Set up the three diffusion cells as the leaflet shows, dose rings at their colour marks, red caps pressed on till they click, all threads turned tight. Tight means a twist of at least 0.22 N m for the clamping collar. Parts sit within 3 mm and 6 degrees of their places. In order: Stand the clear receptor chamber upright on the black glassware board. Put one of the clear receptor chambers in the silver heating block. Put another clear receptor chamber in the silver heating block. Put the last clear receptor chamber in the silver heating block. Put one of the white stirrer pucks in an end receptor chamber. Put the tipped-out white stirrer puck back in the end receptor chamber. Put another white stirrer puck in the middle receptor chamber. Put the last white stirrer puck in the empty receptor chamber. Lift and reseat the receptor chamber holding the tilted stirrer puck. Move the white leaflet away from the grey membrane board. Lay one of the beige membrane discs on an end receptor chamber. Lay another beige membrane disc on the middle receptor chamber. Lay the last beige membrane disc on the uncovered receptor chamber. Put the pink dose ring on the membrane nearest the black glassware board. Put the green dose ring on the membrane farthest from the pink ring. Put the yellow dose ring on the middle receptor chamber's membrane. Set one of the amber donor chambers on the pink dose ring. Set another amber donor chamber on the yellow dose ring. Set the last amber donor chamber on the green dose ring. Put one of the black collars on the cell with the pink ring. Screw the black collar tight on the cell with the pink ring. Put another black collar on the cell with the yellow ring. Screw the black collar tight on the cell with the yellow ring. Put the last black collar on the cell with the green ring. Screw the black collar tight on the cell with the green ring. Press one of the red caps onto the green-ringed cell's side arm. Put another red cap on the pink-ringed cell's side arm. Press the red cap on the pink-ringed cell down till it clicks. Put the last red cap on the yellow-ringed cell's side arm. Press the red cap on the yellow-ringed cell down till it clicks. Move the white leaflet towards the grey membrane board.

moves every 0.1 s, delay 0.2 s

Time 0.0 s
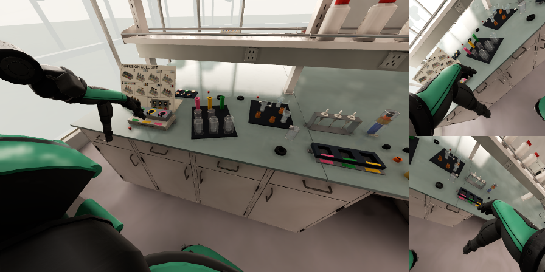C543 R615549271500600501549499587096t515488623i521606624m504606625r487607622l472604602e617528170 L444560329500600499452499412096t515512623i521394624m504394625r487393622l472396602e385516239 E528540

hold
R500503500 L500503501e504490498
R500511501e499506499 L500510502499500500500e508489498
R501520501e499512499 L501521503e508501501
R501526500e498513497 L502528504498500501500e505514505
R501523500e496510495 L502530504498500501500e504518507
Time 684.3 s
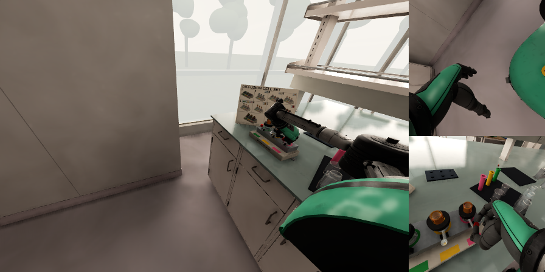C533 R615593398517590540592501460005t518532606i518559608m507544568r490541560l478540555e602545306 L424727204493598481546486412096t515512623i521394624m504394625r487393622l472396602e462601164 E468528

Rt500498500m500500505r500499504l500500503
Rt500499500r500499505
Rm500500503r500499503l500500502
R500499500r500500502
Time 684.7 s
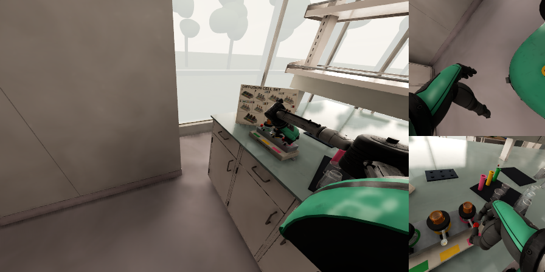C533 R615593398517590540592501460011t518528607i518565608m507544571r490541562l478540557e602545306 L424727204493598481546486412096t515512623i521394624m504394625r487393622l472396602e462601164 E468528

R500493500l501500501
R500487500l501500501
R500484500
R500485500
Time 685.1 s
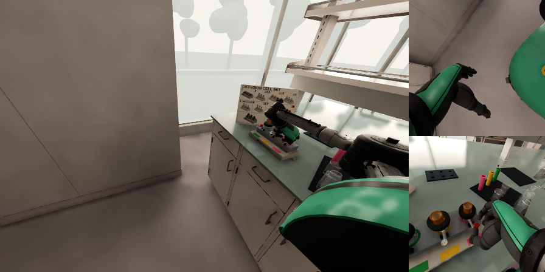C533 R615591398517590540592501460012t518528607i517566608m507544574r490540566l478539559e602544306 L424727204493598481546486412096t515512623i521394624m504394625r487393622l472396602e462601164 E468528

R500490500
hold
hold
hold
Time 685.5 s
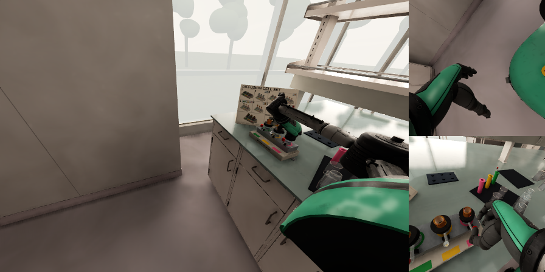C533 R615586398517590540592501460012t518528607i517566608m507544574r490540566l479539559e602544306 L424727204493598481546486412096t515512623i521394624m504394625r487393622l472396602e462601164 E468528

R500494499496499501500t500505500i501495500
R501489498491497503500
R501491496487496505500i501495500
R501497496484496506500t500502500i500495500
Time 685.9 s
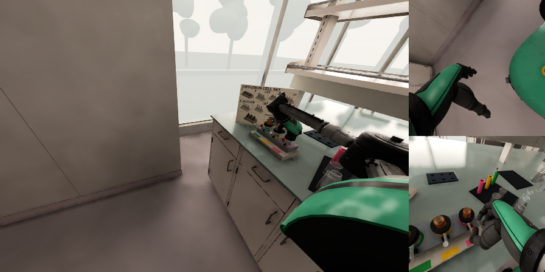C533 R616584397514593534592500462006t518532607i518562608m507544574r490540566l479539559e601544307 L424727204493598481546486412096t515512623i521394624m504394625r487393622l472396602e462601164 E468528

R500500500482495506500i500495500
R498500504482495506500t500502500i501495500
R497500505485496504500t500503500i501495500
R498500504489497502500t500503500i501495500
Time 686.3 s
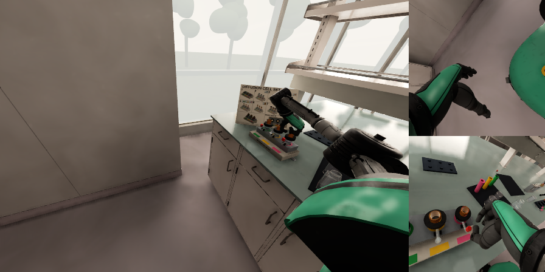C533 R615584396503599512595501468001t518534607i519556608m507544574r490540566l479539559e593545314 L424727204493598481546486412096t515512623i521394624m504394625r487393622l472396602e462601164 E468528

R499500503494498501500t500503500
R500500501497499500500t500503500
R500500500499500500500t500504500
Rt500505500
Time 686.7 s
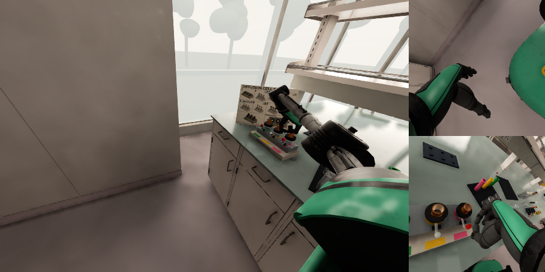C533 R614584397500600501596500471000t518537607i520551608m507544574r490540566l479539559e586544318 L424727204493598481546486412096t515512623i521394624m504394625r487393622l472396602e462601164 E468528

Rt500501499i500499499
Rt500502498i500497498m500500499r500500499l500500499
Rm500500497r500500497l500500498
Rl500500497
Rm500500497r500500497
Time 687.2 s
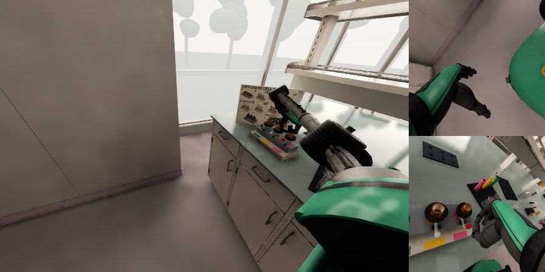C533 R614584397500600500596500471000t518540606i519551608m507544573r490540565l479539559e585544319 L424727204493598481546486412096t515512623i521394624m504394625r487393622l472396602e462601164 E468528

Rm500500497r500501498l501501498
R501501500r500501498
R501507500500501500500
R502514500500502500500
R501516500
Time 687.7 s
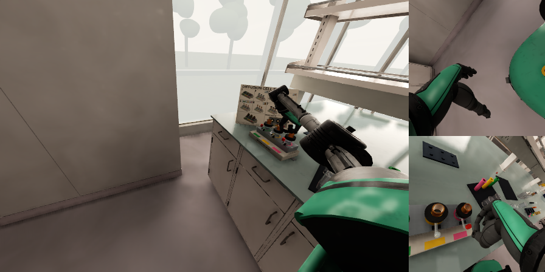C533 R615584397500600500596500471000t517540606i519551608m507544569r490541562l479540555e585544319 L424727204493598481546486412096t515512623i521394624m504394625r487393622l472396602e462601164 E468528

R500514500
R500509499
R500505499
R500502500
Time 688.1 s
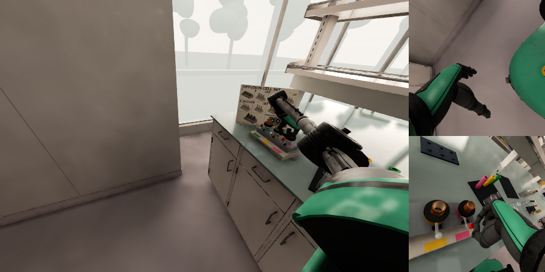C533 R615591396500600500595500469000t517540606i519551608m507544568r490541561l479541555e584546319 L424727204493598481546486412096t515512623i521394624m504394625r487393622l472396602e462601164 E468528

hold
hold
hold
R500501500t500501499
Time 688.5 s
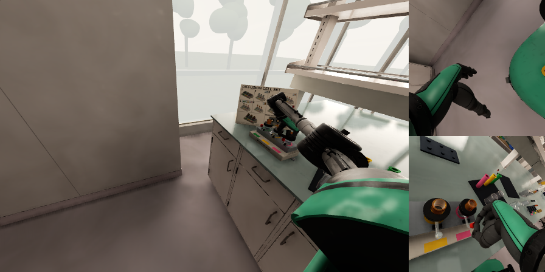C533 R615592396500600500595500469000t517540606i519551608m507544568r490541561l479541555e584546319 L424727204493598481546486412096t515512623i521394624m504394625r487393622l472396602e462601164 E468528

R500503499i500499499
R499505499
R499505499
R499505499t501503499i501498499
R499504500t501504498i501497498m500500498r500501498l500500499
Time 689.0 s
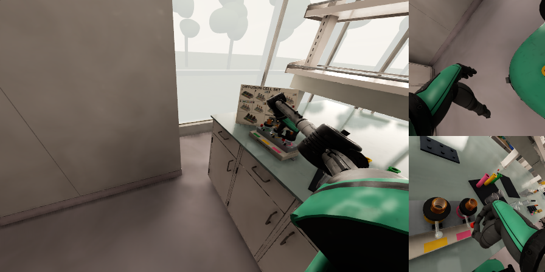C533 R615593396500600500595500469000t517539606i519551607m507544568r490541561l479541555e584547319 L424727204493598481546486412096t515512623i521394624m504394625r487393622l472396602e462601164 E468528

R499505500m500500497l500500498
R499506500i500496499r500501497
R499506500l500501498
Rm500501499
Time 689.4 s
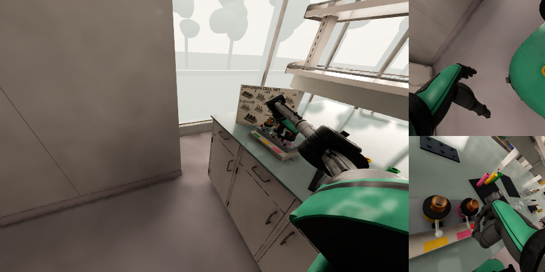C533 R614594396500600501595500469000t518540605i520551606m507544566r490542559l479541554e584548319 L424727204493598481546486412096t515512623i521394624m504394625r487393622l472396602e462601164 E468528

hold
hold
R500501501500500500500
hold
hold
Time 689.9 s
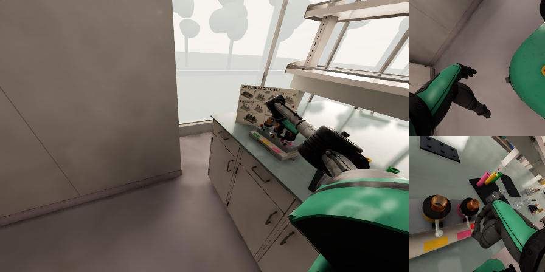C533 R614594396500600501595500469000t518540605i519550607m507545565r490542558l478542552e584548319 L424727204493598481546486412096t515512623i521394624m504394625r487393622l472396602e462601164 E468528

hold
R500500500
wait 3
Ri500498498
Rt500502499i500500499
Rt500496501i499507500m500498503r500499502l500500501
Rt500490501i499514501m499499504r500499504l501498505
Rt500489500i498514501m499499508r500497505l501498507
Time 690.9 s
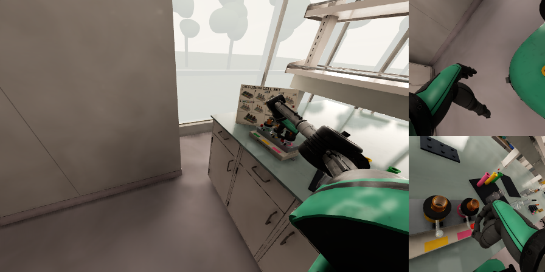C533 R614594396500600501595500469000t518539606i519551607m507545565r490542558l478542552e584548318 L424727204493598481546486412096t515512623i521394624m504394625r487393622l472396602e462601164 E468528

Rt500490501
Rm500500505r500499503l500499502
R500498500t500499500l500500501
R499494499499500500500
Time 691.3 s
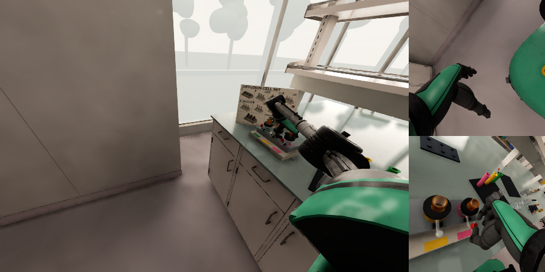C533 R614594396500600501595500469011t518529606i517566608m506543573r490539563l479539559e584548318 L424727204493598481546486412096t515512623i521394624m504394625r487393622l472396602e462601164 E468528

R499488499r500501501
R500484499r500501501
R502479500501500500500r500501501
R505475500504500499500
